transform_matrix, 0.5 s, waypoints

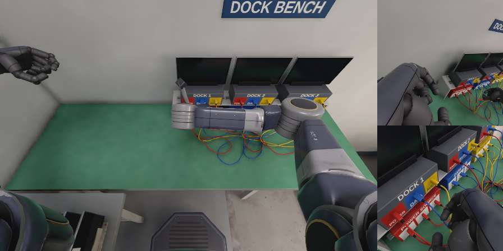R 537 -22 997, 52 30 -80, 36 -93 -12, 11, tips 18 28 107, 17 66 108, 6 44 74, -10 40 66, -22 40 58. L 479 386 1226, -16 -82 -56, -98 19 0, 12, tips 18 -28 107, 17 -66 108, 6 -43 74, -10 -40 66, -21 -39 59. Base. Head 0 54. Camera 107 3 1496, 59 0 -81, 0 -100 0
right matrix: 0.773 0.359 0.522 0.537 0.224 -0.926 0.304 -0.022 0.593 -0.118 -0.797 0.997; gripper: 0.011; thumb: 0.018 0.028 0.107; index: 0.017 0.066 0.108; middle: 0.006 0.044 0.074; ring: -0.010 0.040 0.066; little: -0.022 0.040 0.058
left matrix: -0.101 -0.982 -0.160 0.479 -0.547 0.189 -0.816 0.386 0.831 0.005 -0.556 1.226; gripper: 0.012; thumb: 0.018 -0.028 0.107; index: 0.017 -0.066 0.108; middle: 0.006 -0.043 0.074; ring: -0.010 -0.040 0.066; little: -0.021 -0.039 0.059
base: 0.000 0.000 0.000
head: 0.002 0.942

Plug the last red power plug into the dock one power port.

right matrix: 0.602 0.678 0.423 0.517 0.433 -0.722 0.541 -0.122 0.671 -0.143 -0.727 1.067; gripper: 0.012; index: 0.017 0.066 0.107; middle: 0.006 0.045 0.073; little: -0.021 0.040 0.059
left matrix: -0.101 -0.982 -0.159 0.479 -0.548 0.189 -0.815 0.386 0.830 0.005 -0.557 1.227; index: 0.018 -0.066 0.108; middle: 0.006 -0.044 0.074; little: -0.021 -0.040 0.059
head: -0.001 0.940
